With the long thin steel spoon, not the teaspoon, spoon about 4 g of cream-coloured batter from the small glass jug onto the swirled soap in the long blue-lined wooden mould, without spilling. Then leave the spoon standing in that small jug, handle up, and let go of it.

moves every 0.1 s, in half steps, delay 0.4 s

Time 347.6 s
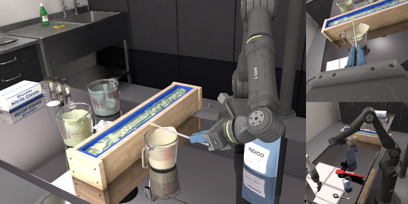C526 R522632458428545553560500580006

hold
hold
R500490500494500492500
R502480500487500482500
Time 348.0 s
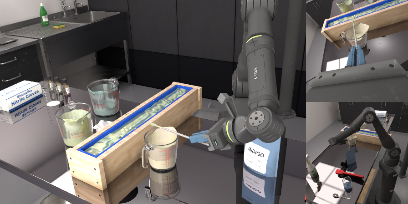C526 R522632458428545553560500580006

R500468500477500469500
R498458500471500459500
R492450506465500453500
R486452510463500451500
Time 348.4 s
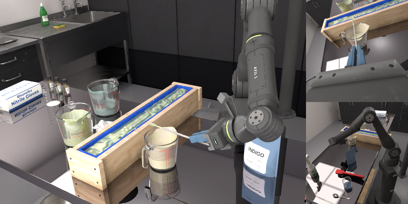C526 R522632458429547553560500580006

R480460515461500449500
R475472517463500449500
R471490523463500451500
R467508523463500453500
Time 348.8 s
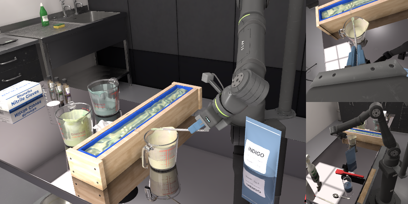C526 R521624458447574540559499580006

R471528521471500461500
R480544515479500469500
R490546510487500482500
R496536504494500492500
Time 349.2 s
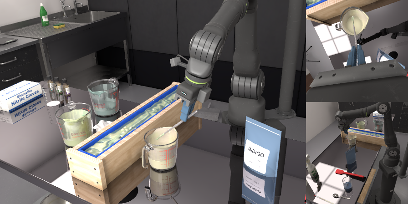C526 R515618463484598512559499581006

R498520500
R500510498504500504500
R512518490523502533500
R527526479546500561500
